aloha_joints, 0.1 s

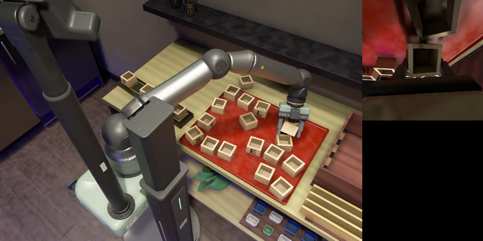R joints 108 70 -29 55 3 75 -60, -356 -495 837, -19 44 -88, -90 -44 -2, 66. Torso joints 525. Base. Camera -509 296 1795, 44 -47 -76, -78 -62 -7
[1.890, 1.220, -0.500, 0.956, 0.056, 1.307, -1.056, 0.60, 0.525, 0.000, 0.000, 0.000]

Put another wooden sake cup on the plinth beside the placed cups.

[1.869, 1.167, -0.519, 1.005, 0.090, 1.345, -0.950, 0.51, 0.525, 0.000, 0.000, 0.000]
